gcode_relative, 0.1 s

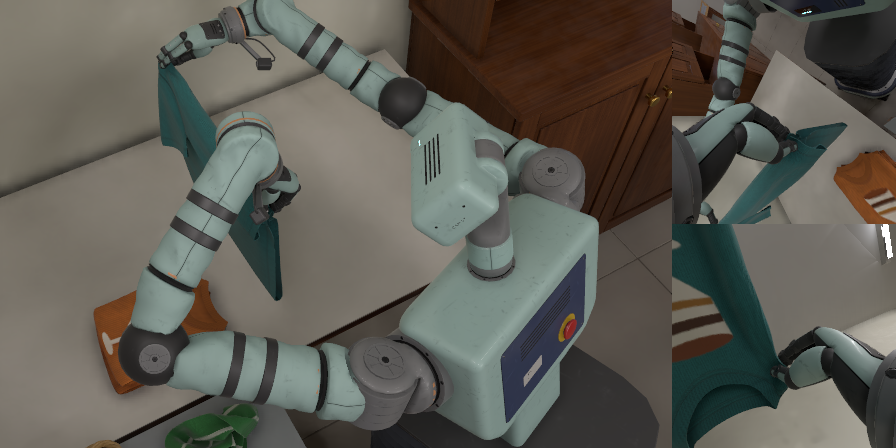R 762 13 359, 54 59 -60, -3 72 69, 1, tips 15 36 103, 18 50 105, 8 48 105. L 410 139 359, 35 23 -91, 24 92 33, 0, tips 16 -37 103, 18 -49 106, 6 -45 104. Base. Camera -154 646 1331, 38 -46 -80, -76 -65 1

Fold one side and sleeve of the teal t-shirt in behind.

T1 G91 G1 X-2.3 Y-4.3 Z-6.2 A-0.2 B0.8 C0.0 S0.0
T2 G91 G1 X-1.6 Y-4.7 Z-6.5 A0.0 B0.0 C0.0 S0.5
